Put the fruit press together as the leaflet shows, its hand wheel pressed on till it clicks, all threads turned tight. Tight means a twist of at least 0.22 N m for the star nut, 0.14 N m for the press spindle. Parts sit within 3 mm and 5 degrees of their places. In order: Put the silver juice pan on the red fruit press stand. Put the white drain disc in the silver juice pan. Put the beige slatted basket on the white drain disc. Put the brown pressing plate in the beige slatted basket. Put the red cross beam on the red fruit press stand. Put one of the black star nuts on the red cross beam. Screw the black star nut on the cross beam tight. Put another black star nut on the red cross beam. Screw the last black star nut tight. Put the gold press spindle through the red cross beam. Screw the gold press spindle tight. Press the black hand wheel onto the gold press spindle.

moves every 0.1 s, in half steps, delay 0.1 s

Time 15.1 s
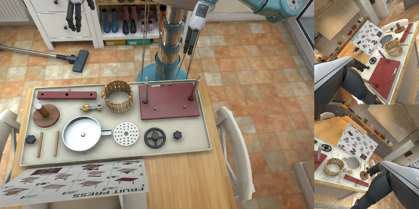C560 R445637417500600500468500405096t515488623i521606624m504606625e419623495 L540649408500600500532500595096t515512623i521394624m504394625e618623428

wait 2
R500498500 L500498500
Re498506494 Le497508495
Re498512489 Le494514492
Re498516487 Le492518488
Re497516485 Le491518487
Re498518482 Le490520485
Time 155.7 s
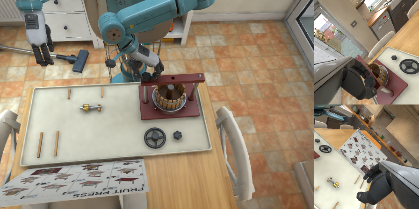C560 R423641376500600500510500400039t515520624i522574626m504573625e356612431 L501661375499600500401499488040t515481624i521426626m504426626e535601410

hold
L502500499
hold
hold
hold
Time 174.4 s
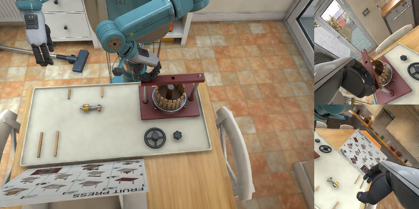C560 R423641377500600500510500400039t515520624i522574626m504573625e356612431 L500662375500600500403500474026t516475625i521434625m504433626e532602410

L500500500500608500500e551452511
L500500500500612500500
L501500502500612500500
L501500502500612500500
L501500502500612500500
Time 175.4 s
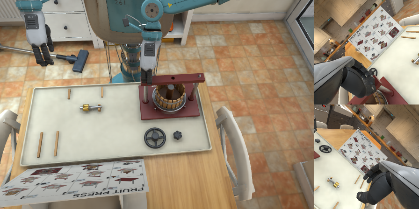C560 R423641376500600500510500400039t515520624i522574626m504573625e356612431 L500662375500600500508500600026t517474624i521433625m504434626e571595418

L501502502503594501500e547516523
L501500502501586502500t499476492i500516495m500510496
L501500502501580502500
L501500502501580502500
L503500501501580502500
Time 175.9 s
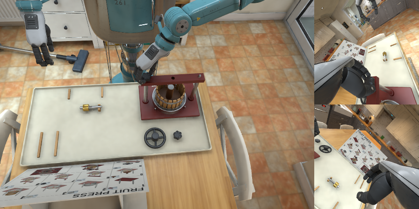C560 R423641376500600500510500400039t515520624i522574626m504573625e356612431 L500662375500600500579500561026t515474624i521433625m504433626e583601423

L503502501500584500500
L502502499499596498500
L502502499499606498500
L502502499500612500500
L502500499500612500500
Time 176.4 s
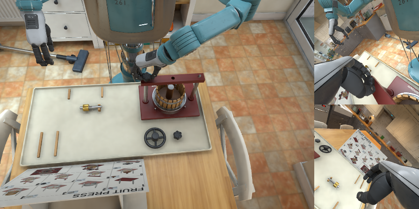C560 R423641377500600500510500400039t515520624i522574626m504573625e356612431 L500662375500600500599500484026t515474624i522433625m504433626e576615416

L502500499499612498500e386500461
L500502500499612498500
L500500500498614497500
L500500500498606497500e384478490
L500500500498588497500e408456500
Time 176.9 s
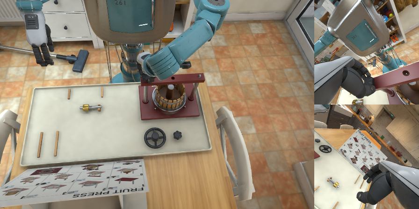C560 R423641376500600500510500400039t515520624i522574626m504573625e356612431 L501662375498600500539501408026t515475624i521434625m504434625e547617408

L500500500498568497500e432454507
L503500501498552497500e448460506
L504500499499538498500
L503500498499520498500t495475492m501506497e479484505
hold
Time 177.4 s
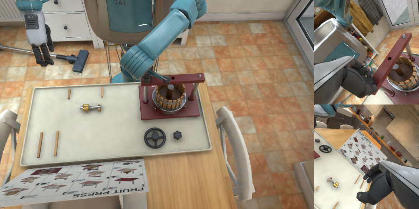C560 R423641376500600500510500400039t515520624i522574626m504573625e356612431 L501662375499600501483501401025t520475624i521435625m503436625e531608409

L500500500
Lt494476493i499514496m501508498
L500500500499502498500
Lt493476492m501508497
hold
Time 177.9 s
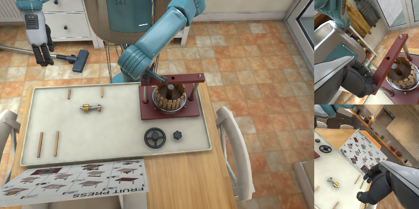C560 R423641376500600500510500400039t515520624i522574626m504573625e356612431 L501662375500600501480501402025t520475625i521434625m503435625e530607409

hold
L500500500500510500500t493472490i499517494m501509496
L500500500500518500500t494467488i499520493m501511496
L501500502500520500500t494467487e491488504
L501500502500520500500
hold
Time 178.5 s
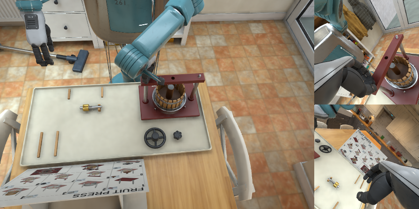C560 R423641376500600500510500400039t515520624i522574626m504573625e356612431 L501662375500600501472500404025t519474625i522435625m503435625e528606409

hold
hold
Lt493467487
hold
hold
Lt495483495i499510497m501506498
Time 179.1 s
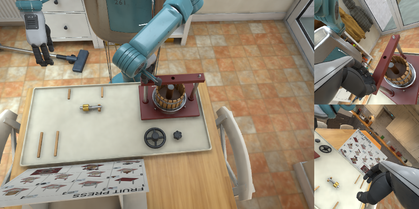C560 R423641376500600500510500400039t515520624i522574626m504573625e356612431 L501662375500600501467500406024t518474625i522435625m503435625e527606409

Lt501500500i500501500m500501500
Lt500501500i500499500m500499500
Lt500501500i500498500m500498500
Lt499501500i500497500m500497500
L500498500499496498500t499501500i500497500m500497500
L500484500499470498500t498507499i500492500m500492500
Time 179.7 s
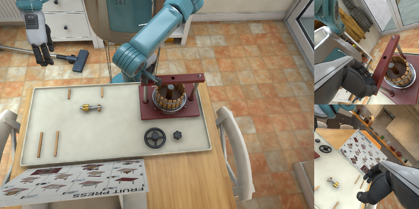C560 R423641376500600500510500400039t515520624i522574626m504573625e356612431 L501662375500600501467500406030t519478625i522432625m503433625e527606409

L500462500498444501500t497510499i500491500m501490500
L500434500499434503500t497507500
L503418498501436502500t498502500i499496500
L511436488502430499500e549490501
Re500504500 L523470477500418500500e569504499
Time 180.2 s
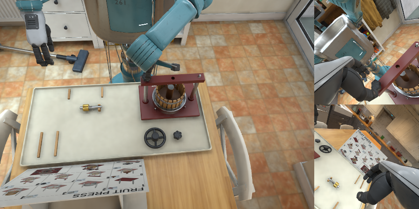C560 R423641376500600500510500400039t515520624i522574626m504573625e356612431 L501650375500600500510500400049t516486624i522423625m504422625e535601410

L532506469500408500500e593510502
L535528466501406502500e604520504
Re499498498 L532532466501404502500e609524515
L532542469500402500500
L532544466498402501500
